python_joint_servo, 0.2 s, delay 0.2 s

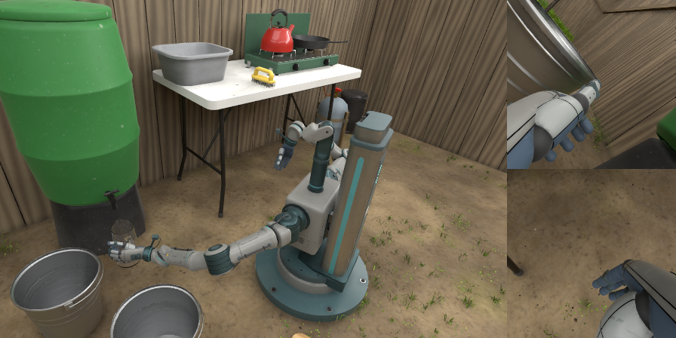R joints 130 97 85 134 66 127 -111, 356 -250 358, 0 70 -72, 40 -66 -64, 93, tips 15 -10 122, 21 103 119, 4 105 123, -13 105 119, -28 101 98. L joints 83 67 65 76 -48 53 37, 703 519 214, 98 -20 4, -20 -98 2, 0, tips 64 -96 80, 22 -69 105, 5 -72 111, -12 -67 106, -30 -60 93. Torso joints 41. Camera -266 1083 1205, 43 -74 -51, -85 -53 6
right.servo_j([2.272, 1.687, 1.492, 2.331, 1.144, 2.211, -1.933])
right.gripper.move(0.093)
right.move_thumb(0.015, -0.010, 0.122)
right.move_index(0.021, 0.103, 0.119)
right.move_middle(0.004, 0.105, 0.123)
right.move_ring(-0.013, 0.105, 0.119)
right.move_little(-0.028, 0.101, 0.098)
left.servo_j([1.445, 1.178, 1.140, 1.331, -0.835, 0.920, 0.643])
left.gripper.move(0.000)
left.move_thumb(0.064, -0.096, 0.080)
left.move_index(0.022, -0.069, 0.105)
left.move_middle(0.005, -0.072, 0.111)
left.move_ring(-0.012, -0.067, 0.106)
left.move_little(-0.030, -0.060, 0.093)
torso.move(0.041)

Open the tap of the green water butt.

right.servo_j([2.272, 1.686, 1.492, 2.331, 1.144, 2.212, -1.933])
left.servo_j([1.696, 1.382, 1.129, 1.453, -0.562, 0.343, 0.502])
left.move_little(-0.030, -0.060, 0.092)
